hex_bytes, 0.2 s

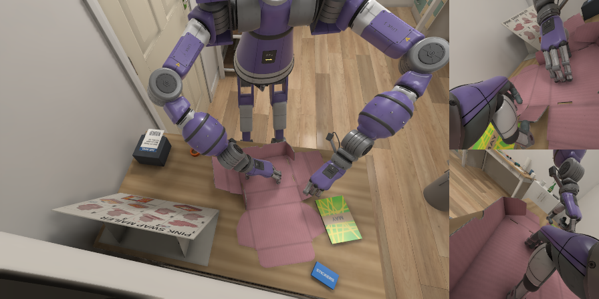R 67 812 373, 2 100 -2, 100 -2 0, 96, tips 16 -10 122, 21 106 124, 4 105 125, -12 107 121. L 239 788 303, -14 98 -13, 75 19 63, 24, tips 15 -20 106, 16 -73 108, 6 -44 74, -10 -40 66. Base. Camera 828, -8 84 53, 100 10 0

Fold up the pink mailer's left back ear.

8008008008008008001CB8008008008008008008008008008008008007D384D809800800800D628008008008008008008008008008008008008017FD7FD
